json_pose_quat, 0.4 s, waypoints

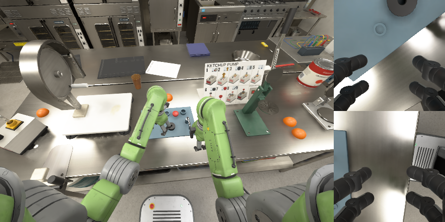R 380 -152 159, 0 0 -100, -98 -18 0, 42, tips 18 -29 147, 18 29 147, -18 29 146, -18 -29 147. L 480 38 116, -2 1 -100, -58 -81 1, 54, tips 19 35 147, 18 -35 147, -18 -35 147, -18 35 147. Base. Head 0 53. Camera 107 -2 766, 60 0 -80, -1 -100 0
{"right": {"position": [0.380, -0.152, 0.159], "rotation": [0.001, 0.767, -0.642, -0.001], "gripper": 0.042, "thumb": [0.018, -0.029, 0.147], "index": [0.018, 0.029, 0.147], "middle": [-0.018, 0.029, 0.146], "ring": [-0.018, -0.029, 0.147]}, "left": {"position": [0.480, 0.038, 0.116], "rotation": [0.001, 0.952, -0.305, -0.012], "gripper": 0.054, "thumb": [0.019, 0.035, 0.147], "index": [0.018, -0.035, 0.147], "middle": [-0.018, -0.035, 0.147], "ring": [-0.018, 0.035, 0.147]}, "base": [0.000, 0.000, 0.000], "head": [-0.009, 0.921]}

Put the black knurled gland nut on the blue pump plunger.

{"right": {"rotation": [0.001, 0.767, -0.642, -0.002]}, "left": {"position": [0.544, 0.012, 0.080], "rotation": [-0.002, 0.940, -0.343, -0.002]}}
